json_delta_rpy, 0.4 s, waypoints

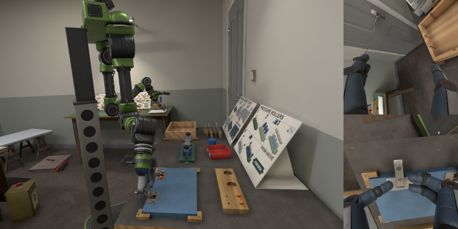R 24 -627 42, 5 5 -100, 56 82 7, 28, tips 0 -23 129, 12 22 131, -12 22 131. L 512 205 245, 86 1 -51, -49 -28 -83, 126, tips 0 75 145, 12 -74 147, -12 -74 147. Base. Camera -157 -1220 443, 44 88 -20, 89 -46 -5

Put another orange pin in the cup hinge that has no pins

{"right": {"position": {"x": 126.1, "y": -78.0, "z": 30.2}, "rotation": {"roll": -0.8, "pitch": 1.0, "yaw": 6.1}, "grip": 0.23, "thumb": {"thumb_x": 0.0, "thumb_y": -0.7, "thumb_z": -0.1}, "index": {"index_x": 0.0, "index_y": 0.7, "index_z": -0.1}, "middle": {"middle_x": 0.0, "middle_y": 0.8, "middle_z": -0.1}}, "left": {"position": {"x": 0.2, "y": -0.3, "z": -0.1}}, "base": {"forward": -0.1, "left": 0.0, "turn_left": 0.0}}
